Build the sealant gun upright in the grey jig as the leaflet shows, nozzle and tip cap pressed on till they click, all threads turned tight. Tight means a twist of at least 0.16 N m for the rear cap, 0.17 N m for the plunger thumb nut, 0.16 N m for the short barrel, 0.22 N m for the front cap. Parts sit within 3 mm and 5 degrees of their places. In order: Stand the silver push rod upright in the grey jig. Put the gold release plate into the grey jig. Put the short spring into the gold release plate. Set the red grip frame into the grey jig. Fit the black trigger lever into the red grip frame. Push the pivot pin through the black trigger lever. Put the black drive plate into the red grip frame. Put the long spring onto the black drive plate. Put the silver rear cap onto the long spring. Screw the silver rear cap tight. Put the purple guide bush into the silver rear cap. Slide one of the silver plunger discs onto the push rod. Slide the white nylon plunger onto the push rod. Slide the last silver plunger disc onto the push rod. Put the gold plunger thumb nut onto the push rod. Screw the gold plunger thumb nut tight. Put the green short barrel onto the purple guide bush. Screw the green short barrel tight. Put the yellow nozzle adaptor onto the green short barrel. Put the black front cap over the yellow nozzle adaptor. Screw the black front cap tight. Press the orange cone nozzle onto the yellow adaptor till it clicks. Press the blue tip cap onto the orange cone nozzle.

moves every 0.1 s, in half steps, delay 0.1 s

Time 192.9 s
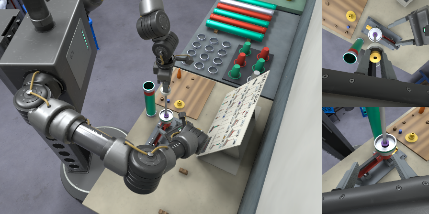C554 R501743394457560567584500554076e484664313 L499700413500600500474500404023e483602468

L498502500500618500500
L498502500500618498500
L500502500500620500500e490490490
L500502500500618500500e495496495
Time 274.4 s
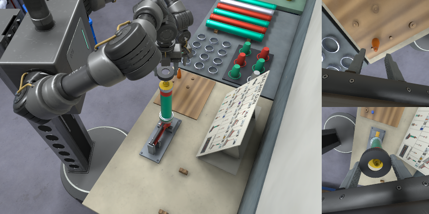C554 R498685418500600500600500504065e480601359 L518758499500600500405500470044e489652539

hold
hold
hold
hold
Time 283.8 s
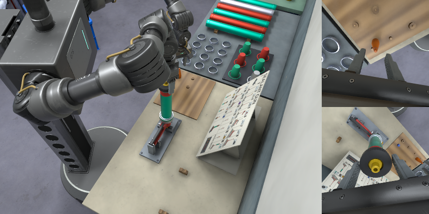C554 R499697413500600500456500590072e486610355 L518758498500600500405500470044e489652539

hold
hold
R500500500500452500500e493488503
R500500500500404502500
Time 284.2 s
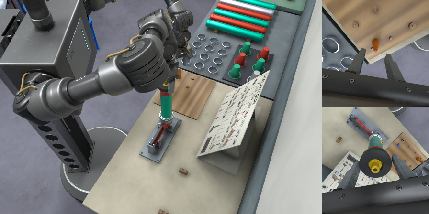C554 R499698413500600500446500584072e485610356 L518758498500600500405500470044e489652539

R500498500500378500500
R500498500500376500500e489480506
R500500500500374500500
R500500500500374500500
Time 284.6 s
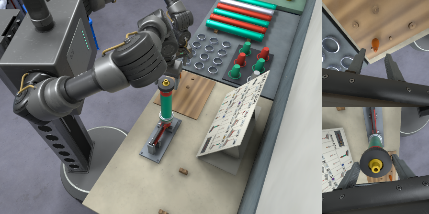C554 R499697413500600500403500525072e484607356 L518758498500600500405500470044e489652539

R500500500500376500500e487480509
R500500498500376500500
R498498500500376500500
R498500500500376500500e488480511
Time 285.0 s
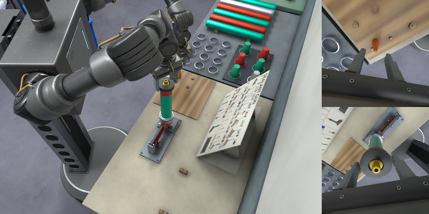C554 R499697413500600500419500442072e481603358 L518758499500600500405500470044e489653539

R500500500500374500500
R500500500500374500500
R500498500502376500500e485480509
R500500498502376500500
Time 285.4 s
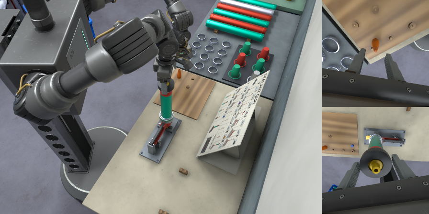C554 R499697413500600500504500400072e478598361 L518758499500600500405500470044e489652539

R500500498500376500500
R500500500500376500500e485482515
R500498502500374500500
R500498500500382500485
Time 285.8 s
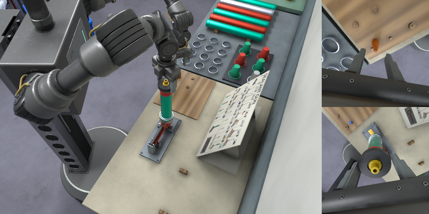C554 R499697413500600500571500430072e476596363 L518758498500600500405500470044e489652539

R500500498500422500500
hold
R500500500
R500500500500508500500
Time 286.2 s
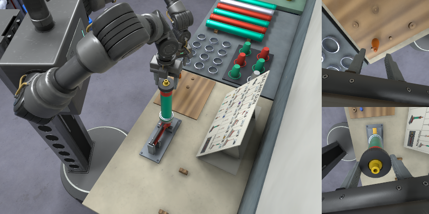C554 R499697413500600500595500469064e474594364 L518758498500600500405500470044e489652539

R500500500500548500500
R500500500500594500500e510510488
R500500498500620500500
R500500498500624500500
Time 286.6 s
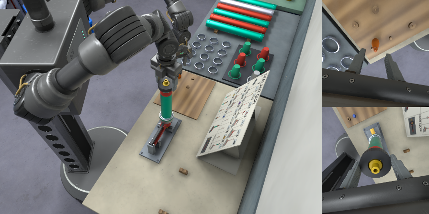C554 R499697413500600500566500425064e476595363 L518758499500600500405500470044e489652539

R500500500500624500500e513516485
R500500500500624500500
R498500500500624500500
R498500500500626500500e512518488
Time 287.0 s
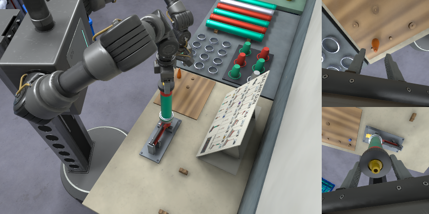C554 R499697413500600500496500400064e478598361 L518758499500600500405500470044e489652539

R500500500500626500500
R500500500500624500500
R500500500502624500500e512518489
R500500500500626500500
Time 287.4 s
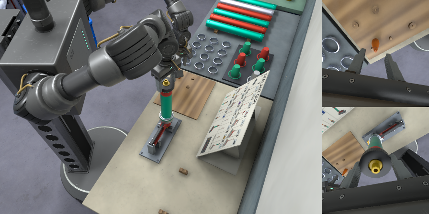C554 R499697413500600500420500439064e481602359 L518758498500600500405500470044e489653539

R498500500500626500500
R498500500500626500500e510518490
R500500500500624500500
R500500500500624500500
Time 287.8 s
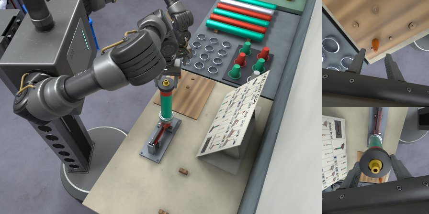C554 R499698413500600500403500522064e483606357 L518758498500600500405500470044e489652539

R500500500500624500500e511518492
R500500500500616500510
R500500500500576500500
R500500500500532500500
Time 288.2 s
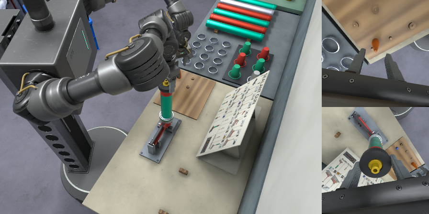C554 R499698413500600500453500588074e486610356 L518758498500600500405500470044e489652539

hold
hold
hold
R498500498500450500500
R498500498502402498500e490482502
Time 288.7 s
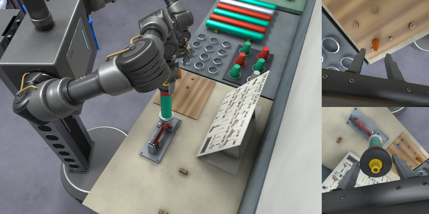C554 R499698413500600500456500590074e486610356 L518758498500600500405500470044e489652539

R498500500502378498500
R498500500500374500500
R498500500498374500500e487480509
R500500500500374500500
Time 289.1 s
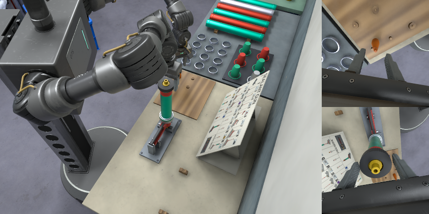C554 R499698413500600500406500535074e484607356 L518758498500600500405500470044e489652539

R500500500500376500500
R500498498500376500500e487478509
R500498498500374500500
R500500500500376500500
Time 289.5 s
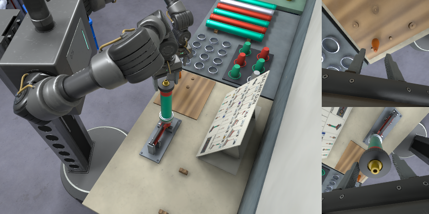C554 R499698413500600500413500450074e482603358 L518758498500600500405500470044e489652539

R500500500500376498500e488482511
R500500500500374500500
R500500500500374500500
R500500500500374500500e486480511
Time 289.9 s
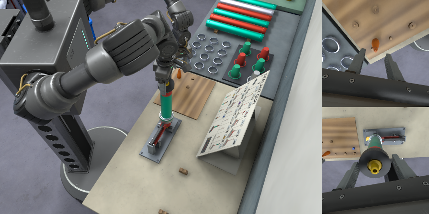C554 R499698413500600500493500400074e479599360 L518758499500600500405500470044e489652539

R500500500502376500500
R500498500500376500500
R498500500500376500500e484482513
R500500500500382500483
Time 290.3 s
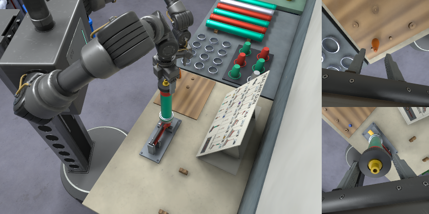C554 R499698413500600500564500423074e477596362 L518758498500600500405500470044e489652539

R500498500500424500500
R500498500500468500500
hold
R500498498500508500500
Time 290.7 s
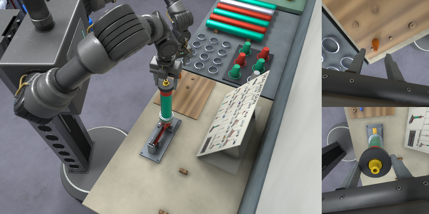C554 R499698413500600500595500469065e475594364 L518758499500600500405500470044e489653539

R500498500500550500500
R500498500500594500500e508510490
R500498500500618500500
R500498500500624500500
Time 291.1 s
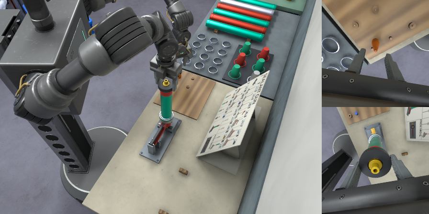C554 R499698413500600500580500440065e476595363 L518758499500600500405500470044e489653539

R498498500500624500500e514516487
R500498500500626500500
R500498498500626500500
R500498498500626500500e510516490
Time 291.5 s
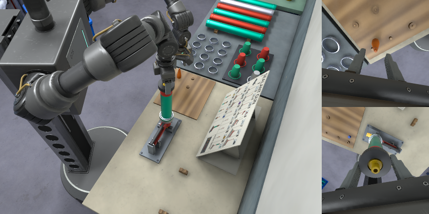C554 R499698413500600500507500400065e479599360 L518758498500600500405500470044e489652539

R500498498500626500500
R498498500500626500500
R498500500500624500500e511516492
R500500500500624500500
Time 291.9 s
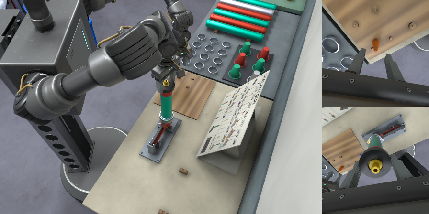C554 R499698413500600500420500439065e482603358 L518758498500600500405500470044e489652539

R500500500500626500500
R500500498502626500500e510518490
R500498498502626500500
R500498498502624500500
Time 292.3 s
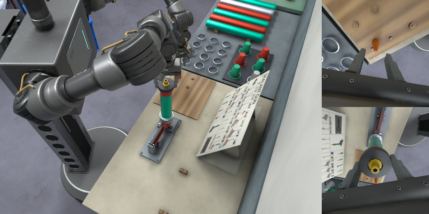C554 R499698413500600500401500511065e483606357 L518758499500600500405500470044e489652539

R498500500500624500500e509518494
R498500500500616500510
R498500500500578500509
hold
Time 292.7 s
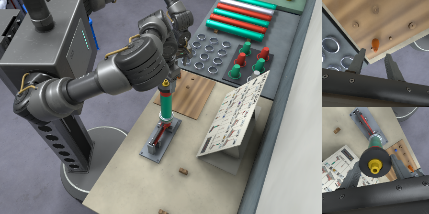C554 R499698413500600500443500582065e485610356 L518758498500600500405500470044e489653539

hold
hold
R500500500500500500500
hold
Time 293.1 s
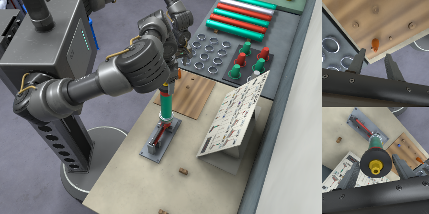C554 R499698413500600500456500590074e486611355 L518758498500600500405500470044e489653539

hold
R500500500500452500500
R500500500500402500500e493482503
R500498500500378500500
R500498500500376500500
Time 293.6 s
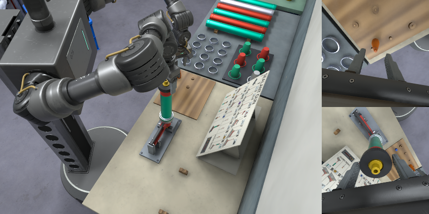C554 R499698413500600500422500563074e485608356 L518758498500600500405500470044e489652539

R498500500500376500500e489482506
R500500500500374500500
R500500500500376500500
R500500500500374500500e487480509
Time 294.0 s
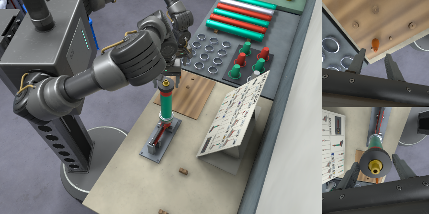C554 R499698413500600500400500492074e483605357 L518758498500600500405500470044e489652539

R500498500500376500500
R500498500500376500500
R500500500500376500500e487480509
R500500500502376500500
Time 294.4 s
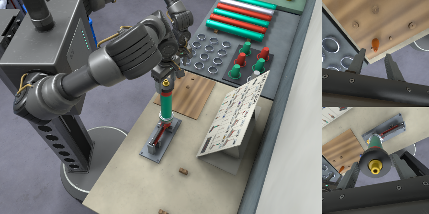C554 R499698413500600500451500413074e480601359 L518758499500600500405500470044e489652539

R500500498500376500500
R500498500500374498500e486480511
R500500500500374498500
R498498500500376500500e484480511
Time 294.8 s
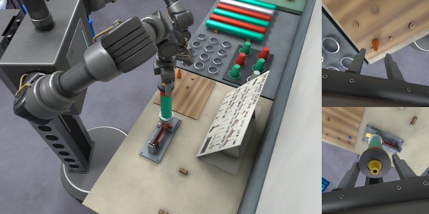C554 R499698413500600500526500403074e478598361 L518758498500600500405500470044e489652539

R498500500500376500500
R500500500500382500483e484482513
R500500500500424500500
R500500498500468500500
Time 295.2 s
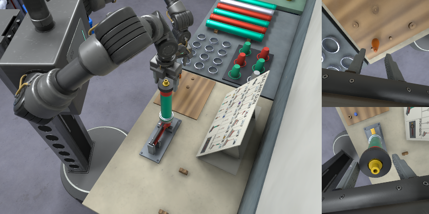C554 R499698413500600500590500456074e475595363 L518758498500600500405500470044e489652539

R500500498
hold
hold
R500500500500508500500
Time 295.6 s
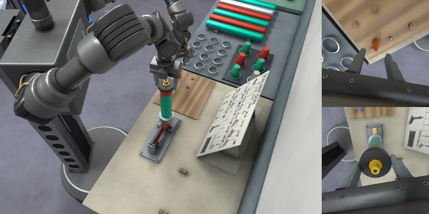C554 R499698413500600500595500469065e475594364 L518758499500600500405500470044e489652539

R500500500500548500500
R500500500500594500500
R500500498500620500500e513514485
R500500498502626500500
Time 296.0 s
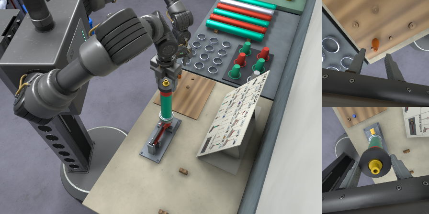C554 R499698413500600500574500433065e476595363 L518758499500600500405500470044e489653539

R500500500500626500500
R498500500500626502500e512518489
R500500500502624502500
R500500500502624500500
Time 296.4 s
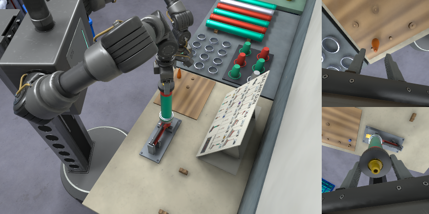C554 R499698413500600500485500401065e479600360 L518758499500600500405500470044e489653539

R500500500502624500500e512518488
R500500500502624500500
R500500500502626500500
R500500500502626500500e512518488
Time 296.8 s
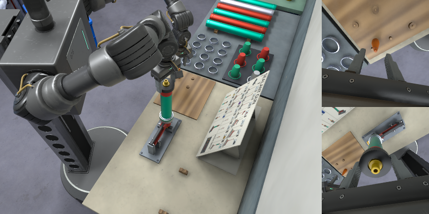C554 R499698413500600499421500439065e481602359 L518758498500600500405500470044e489653539

R500500500502624500500
R500500500502626500500
R500500500502626500500e510518490
R500500500500626500500
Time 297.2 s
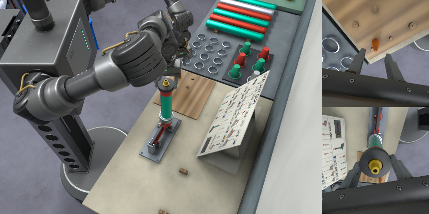C554 R499698413500600500403500522065e484607357 L518758499500600500405500470044e489652539

R500500498500624500500
R498500500500620500500e509518492
R500500500500582500504
R500500500500540500500
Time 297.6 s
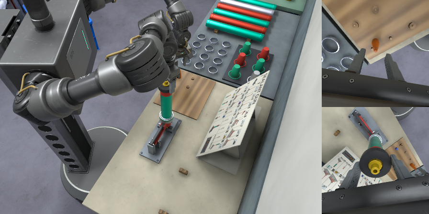C554 R499698413500600500447500585066e486610355 L518758498500600500405500470044e489652539

hold
hold
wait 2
R500500500500504500510
hold
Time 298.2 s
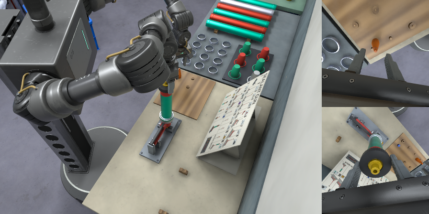C554 R499698413500600500454500589065e486610355 L518758498500600500405500470044e489652539

hold
hold
hold
hold
L500530500
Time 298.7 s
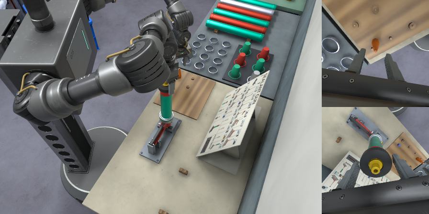C554 R499698413500600500455500589075e486610355 L518758498500600500405500470044e489652539

L500560498e504548491
L500580498500498500500e504570489
L502578498e500568490
L500568500e502554487
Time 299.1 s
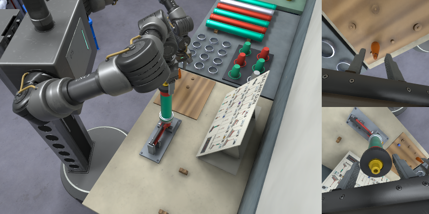C554 R499698413500600500456500590075e486610355 L518767498500600500405500470044e490660537

L498550500
R498500498 L498528498
L500510498
hold
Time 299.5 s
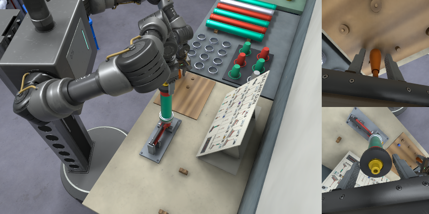C554 R499698413500600500455500590075e486611355 L518778498500600500405500469044e490669535

L500500500500500500465
hold
hold
hold
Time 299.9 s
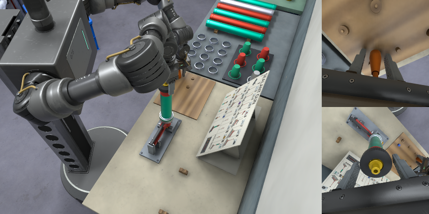C554 R499698413500600500455500590075e486611355 L518779498500600500405500469035e490669535

hold
hold
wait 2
R500470500 L500472498500502500500
R500444498 L498442492500504500500
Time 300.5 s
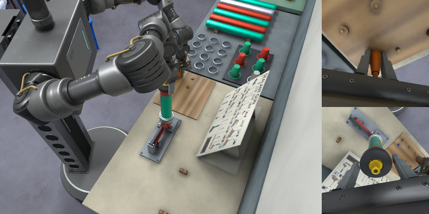C554 R499698413500600500455500590075e486611355 L518779498500600500405500469024e490669535

R494430489 L493412475500512500500
R487436474e463446477 L485400456500520500500
R478438447e450436451 L486390439500526500500
R466438421e445444425 L485390432502526502500
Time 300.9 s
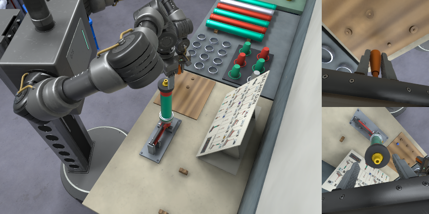C554 R498686411500600500455500590075e481603352 L517764494500600500403500477024e491659536

R459434406e441456405 L482392426502524502500
R458432400e433460405 L481394422500522502500
R458432400e414450411 L481396422500520500500
R457432402e408456416 L481400422500520500500
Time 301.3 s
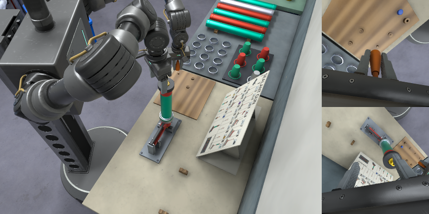C554 R490672391501600500455500590075e464590331 L514739477500600500400500495024e494641527

R457430404e404460423 L478402419500520500500
R458434406e400466434 L479404414500520502500e499412429
R466446421e415474451 L479406412500520502500e492408424
R474460440e440486465 L479406414500520500500e488418427
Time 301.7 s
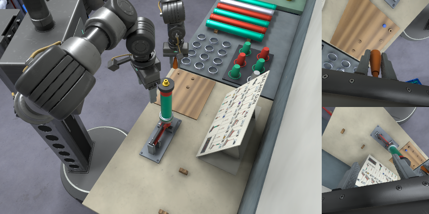C554 R483660374501600500455500589075e449584319 L510722463500600500400500508024e495629517

R488478468e470494483 L479408412500520500500e486432429
L481412412498520500500e484440426
L480414408498520502500e479442423
L478416406500520500500e465428415
